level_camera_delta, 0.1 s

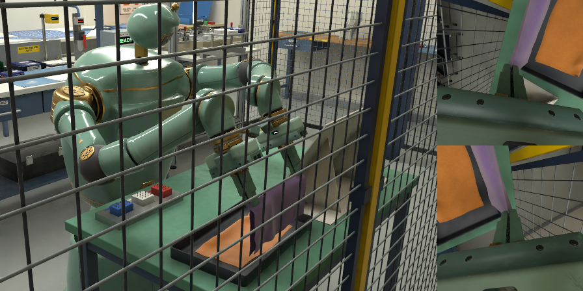R 83 450 977, 42 87 -27, 73 -50 -46, 3. L 202 451 1158, 42 87 -27, -73 50 47, 2. Base. Camera 615, 1 32 95, 100 -3 0

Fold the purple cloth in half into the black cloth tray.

R500509499500500500503 L500511499500500500502 B500500500
